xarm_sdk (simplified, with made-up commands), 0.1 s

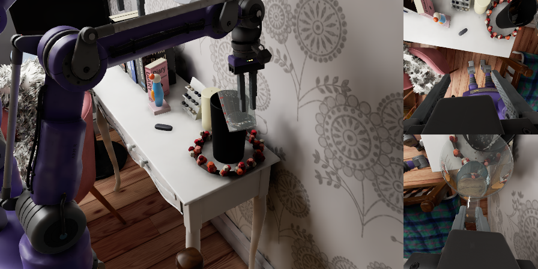R 470 -287 296, -7 -15 -99, 90 -44 0, 17. L 407 78 483, 0 0 -100, 0 -100 0, 80. Camera -219 -792 852, 57 56 -61, 69 -73 -3
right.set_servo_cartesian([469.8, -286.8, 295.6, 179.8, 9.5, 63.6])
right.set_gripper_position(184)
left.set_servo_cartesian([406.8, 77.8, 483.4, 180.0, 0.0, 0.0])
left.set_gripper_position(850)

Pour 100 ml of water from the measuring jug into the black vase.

right.set_servo_cartesian([446.0, -285.1, 286.7, 180.1, 0.7, 63.6])
right.set_gripper_position(0)
left.set_servo_cartesian([406.5, 78.0, 483.5, 180.0, 0.0, 0.0])
